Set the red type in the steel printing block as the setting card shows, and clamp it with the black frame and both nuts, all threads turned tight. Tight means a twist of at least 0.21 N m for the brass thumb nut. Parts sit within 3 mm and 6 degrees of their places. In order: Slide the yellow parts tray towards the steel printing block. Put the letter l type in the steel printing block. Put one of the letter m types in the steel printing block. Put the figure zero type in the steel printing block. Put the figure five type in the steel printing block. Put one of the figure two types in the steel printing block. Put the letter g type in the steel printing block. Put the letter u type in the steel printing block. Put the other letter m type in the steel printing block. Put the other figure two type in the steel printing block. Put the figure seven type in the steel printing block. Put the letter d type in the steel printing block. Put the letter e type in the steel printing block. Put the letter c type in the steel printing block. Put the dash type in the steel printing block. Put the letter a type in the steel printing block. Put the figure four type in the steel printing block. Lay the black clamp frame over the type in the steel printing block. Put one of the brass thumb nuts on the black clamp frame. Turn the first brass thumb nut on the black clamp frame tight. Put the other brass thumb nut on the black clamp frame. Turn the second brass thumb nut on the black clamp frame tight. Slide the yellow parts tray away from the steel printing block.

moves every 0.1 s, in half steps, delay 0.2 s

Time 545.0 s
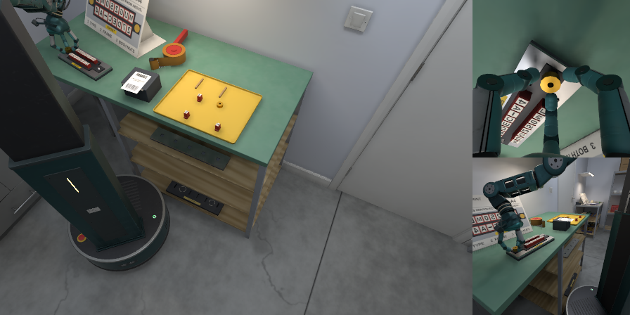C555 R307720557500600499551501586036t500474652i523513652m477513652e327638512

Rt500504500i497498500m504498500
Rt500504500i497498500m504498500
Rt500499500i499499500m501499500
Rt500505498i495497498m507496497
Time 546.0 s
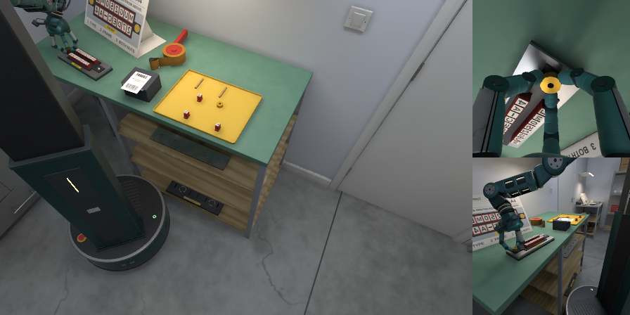C555 R307721557500600499555500583022t500480652i516509651m483510652e327639512

R500500500502596501500t500512495i488493494m514491492
R500500500502608501500t500511495i489493494
R499500502502614501500t500512495i488493494m515491492
R499500502500614500500t500513494i486492493m516490491
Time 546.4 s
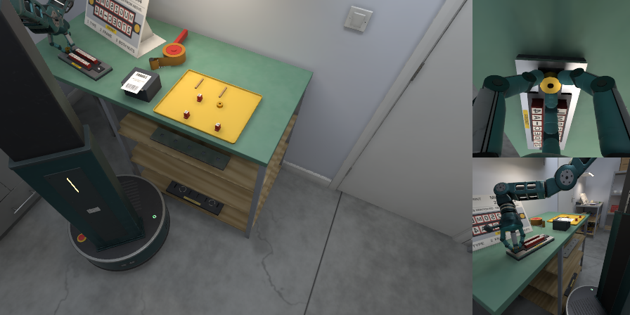C555 R307721557501600500596500528023t500480652i516509651m483510652e332655497

R500500500500614500500t500514494i485491492m517489490
R500500500502614501500i485491492m517489490
R499500502503612499500m517489490
R499500502501606498500
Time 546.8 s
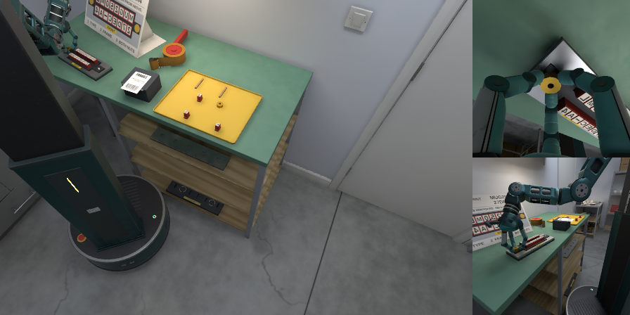C555 R307721557500600499577500436022t500480652i516509651m483510652e332664482

R499500502502576501500
R499500502502534501500
hold
hold
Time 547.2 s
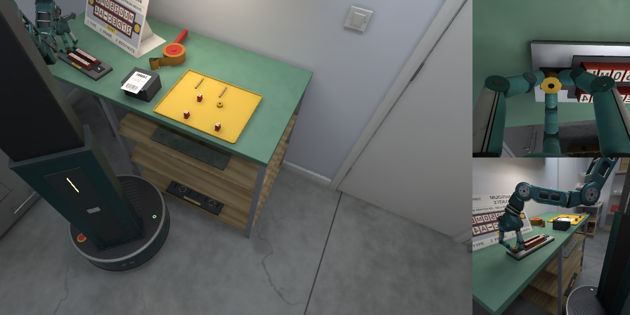C555 R307721557499600500541500409022t500481652i517510651m483510652e330667477

Rt500509496i489493495m512492494
R499498502t500503499i497498499m504498499
Rt500499500i501500500m499500500
Rt500499500
Rt500498499i501501499m499501499
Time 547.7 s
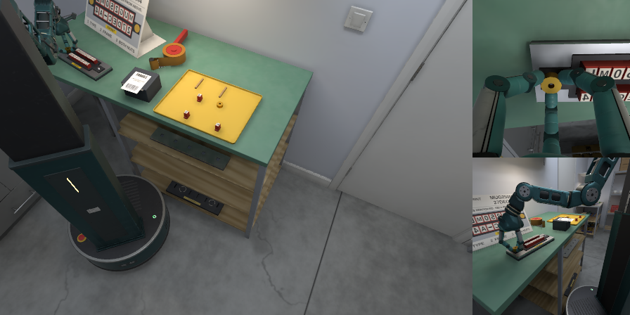C555 R307721557500600500541500409024t500480652i517510652m482510653e330667477

Rt500497499i501501499m499501499
Rt500496500i503502499m498501499
Ri502501500m498501500
R501500498500490500500
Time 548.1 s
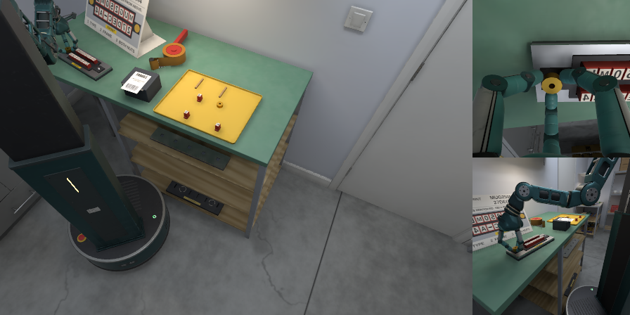C555 R307721557500600500541500409029t500477651i519511651m480512652e330667477

R501500498500452500500t500498501i502501501m498501501
R501500498498414499500
R502500501500396500500
R501500503499388502500
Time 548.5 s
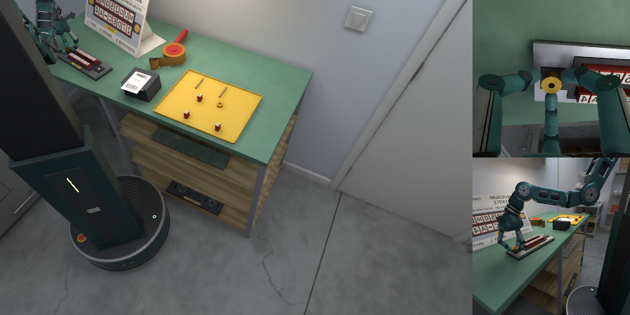C555 R307721557501600500570499428035t500474652i522513652m478513652e332666480

R499500502499386502500
R499500502500384500500
R499500502500384500500
R500500500497386501500
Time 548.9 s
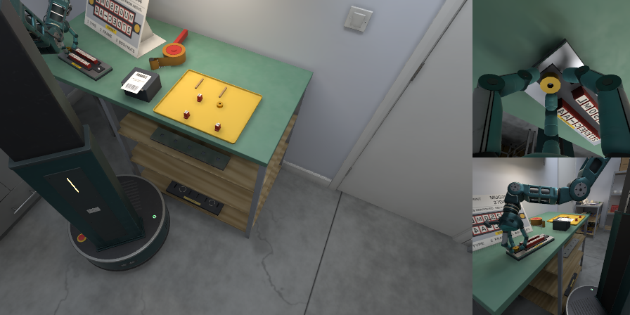C555 R307721557500600500600500495035t500474652i522513652m477513652e332658492

R500500500497396501500
R500500500498408499500
R502500501500426500500t500499500
R501500498500458500500m498501500
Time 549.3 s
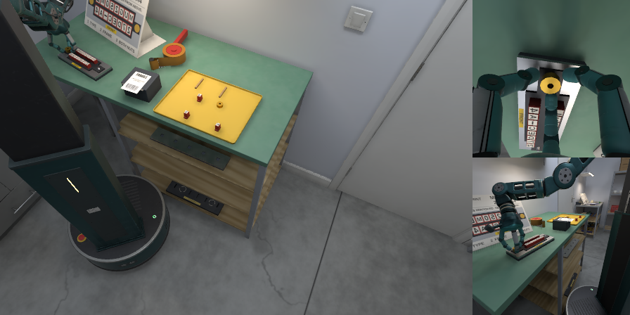C555 R307721557500600500566500575035t500474652i522513652m478512652e328644508

hold
R500498500
hold
hold
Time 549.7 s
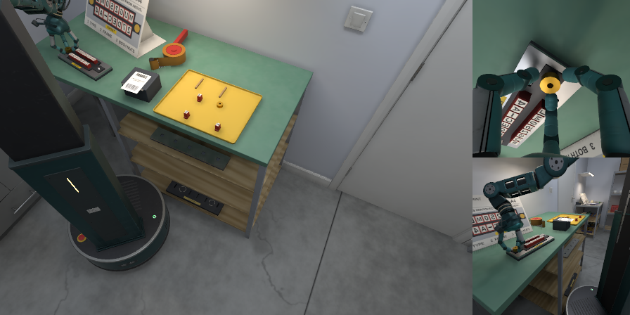C555 R307721557500600500551500586036t500473652i522513652m477513652e327639512

R500502500t500504500i498499500m503498500
Rt500505500i497498500
Rt500505500m504498500
R500500500t500505500i497498500m504498500
